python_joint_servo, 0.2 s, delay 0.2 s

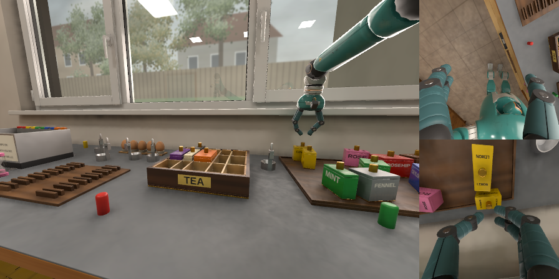R joints 60 116 -72 58 -54 66 114, 326 -795 136, 12 -15 -98, 91 42 4, 18, tips 0 -18 145, 12 17 146, -12 17 147. L joints 142 58 -76 75 -61 115 -34, 486 145 416, 0 0 -100, 0 -100 0, 126, tips 0 75 145, 12 -74 147, -12 -74 147. Torso joints 416. Base. Head -46 9. Camera 165 -67 205, 69 -71 -16, -72 -70 0
right.servo_j([1.043, 2.021, -1.264, 1.011, -0.943, 1.147, 1.984])
right.gripper.move(0.018)
right.move_thumb(0.000, -0.018, 0.145)
right.move_index(0.012, 0.017, 0.146)
right.move_middle(-0.012, 0.017, 0.147)
left.servo_j([2.472, 1.006, -1.319, 1.309, -1.073, 2.009, -0.594])
left.gripper.move(0.126)
left.move_thumb(0.000, 0.075, 0.145)
left.move_index(0.012, -0.074, 0.147)
left.move_middle(-0.012, -0.074, 0.147)
torso.move(0.416)
base.move(0.000, 0.000, 0.000)
head.move(-0.801, 0.161)

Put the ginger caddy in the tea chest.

right.servo_j([1.033, 2.012, -1.278, 1.014, -0.930, 1.123, 1.980])
right.move_thumb(0.000, -0.018, 0.146)
right.move_index(0.012, 0.017, 0.147)
left.servo_j([2.472, 1.005, -1.319, 1.308, -1.074, 2.009, -0.594])
